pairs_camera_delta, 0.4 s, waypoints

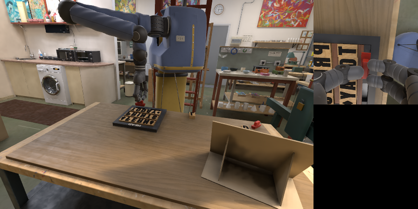R -100 -25 903, -4 93 36, 26 -34 90, 5, tips 0 -15 159, 15 12 161, -15 12 160. Base. Camera 1266, 3 -93 -36

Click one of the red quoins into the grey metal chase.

position x=+1 y=+3 z=+5 rotation rx=+0.5 ry=-0.1 rz=-0.1 grip=-4 thumb thumb_x=+0 thumb_y=+8 thumb_z=-5 index index_x=+0 index_y=-7 index_z=-4 middle middle_x=+0 middle_y=-7 middle_z=-4 | base forward=+0 left=+0 turn_left=+0.0
